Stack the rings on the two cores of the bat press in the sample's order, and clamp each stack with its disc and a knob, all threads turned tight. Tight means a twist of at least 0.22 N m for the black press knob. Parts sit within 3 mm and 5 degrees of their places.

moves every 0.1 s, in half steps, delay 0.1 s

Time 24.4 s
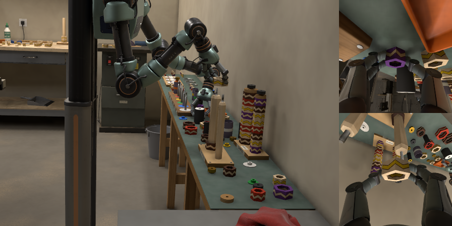C514 R552572682547582532444500583049t500467645i512534646m488534646e466577666 L547643818474586457586500449035t500526645i512474646m488475646e492562820

R490500510
hold
hold
hold
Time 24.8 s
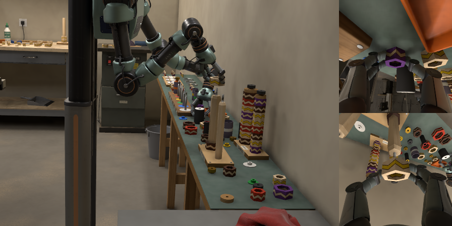C514 R550572686547582532443500582049t500467645i512534646m488534646e463577675 L547643819474586457586500449035t500526645i512474646m488475646e492561820

R499524499501498499500
R500548497501496499500
R499558496
R499552496
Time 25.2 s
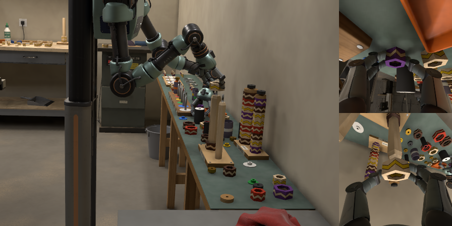C514 R550579686547582534442500581049t500467645i512534646m488534646e459577673 L547643819474586457586500449035t500526645i512474646m488475646e492562820

R499548499
R497552500501500501500
R497566500
R499590499
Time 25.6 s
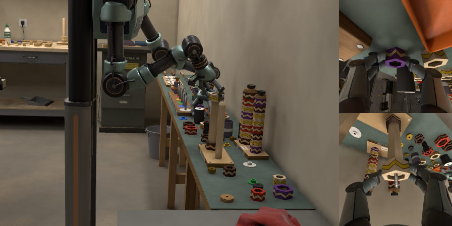C514 R550590686546582534442499581049t500467645i512534646m488534646e453578671 L547643819474586457586500449035t500526645i512474646m488475646e492561820

R499602499
R499600499
R499600499
R499596499
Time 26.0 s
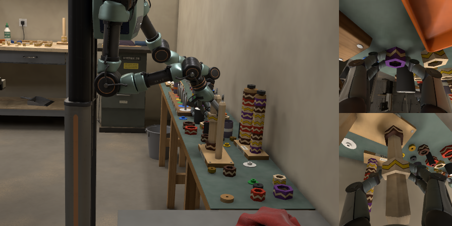C514 R550611686546582534442499581049t500467645i512534646m488534646e446577670 L547643818474587457586500449035t500526645i512474646m488475646e492561820

R499584499
R499570499499500499500
R499552499
R499536499
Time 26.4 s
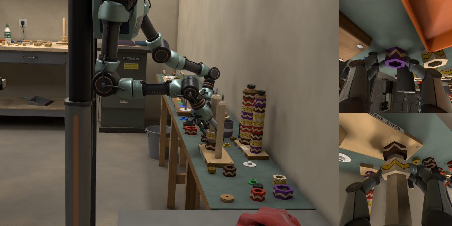C514 R550628686546582534442499581049t500467645i512534646m488534646e443577669 L547643818474586457586500449035t500526645i512474646m488475646e493561820

R499518499
hold
hold
hold
R499504499t500512497i500490498m500490498 L499476499500504497500
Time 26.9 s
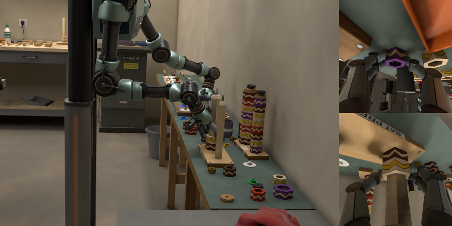C514 R550631686547582534442500581049t500467645i512534646m488534646e444577669 L547643818474586457586500449035t500526645i512474646m488475646e493561820

Rt500499500i500499500m500499500 L499456499500510497500
R499502499t500498500i500501500m500501500 L500458500499522496500
R499500499t500497500i500503500m500503500 L504476496497532494500
R495494494t500497500i500504500m500504500 L509484495496540493500
